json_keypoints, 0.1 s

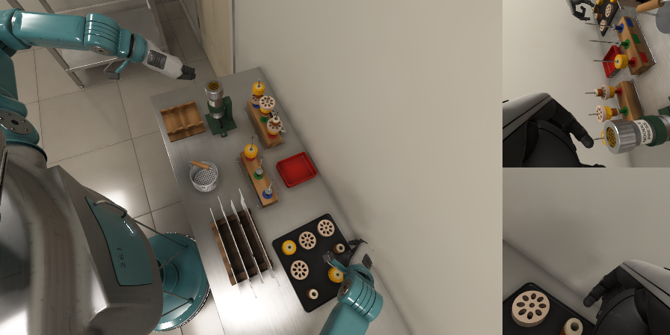R 620 -300 73, 1 31 -95, 100 -5 0, 36, tips 15 12 124, 15 82 125, 6 44 74. L 474 349 272, 58 32 -74, -50 87 -1, 14, tips 15 -26 125, 16 -67 126, 6 -44 74. Base. Camera 318 -204 822, 26 32 -91, 84 -53 5
{"right": {"points": [618.1, -337.3, 187.5, 591.7, -299.1, 73.3, 647.9, -301.7, 73.3], "thumb": [14.8, 11.5, 124.4], "index": [14.8, 82.0, 125.3], "middle": [6.0, 43.6, 74.0]}, "left": {"points": [404.1, 310.7, 360.9, 465.8, 364.2, 271.3, 482.7, 334.6, 271.8], "thumb": [15.4, -26.3, 124.7], "index": [15.8, -67.2, 125.7], "middle": [6.4, -43.5, 74.0]}, "base": [0.0, 0.0, 0.000]}

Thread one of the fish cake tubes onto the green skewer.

{"right": {"points": [621.4, -336.7, 183.0, 598.6, -298.6, 68.9, 647.6, -300.9, 68.9], "thumb": [14.8, 16.5, 124.4], "index": [14.8, 76.9, 125.3], "middle": [6.0, 43.6, 74.1]}, "left": {"points": [404.1, 310.6, 360.9, 465.7, 364.3, 271.3, 482.8, 334.4, 271.8], "thumb": [15.5, -26.1, 124.7], "index": [15.6, -66.9, 125.6], "middle": [6.2, -43.7, 74.3]}}
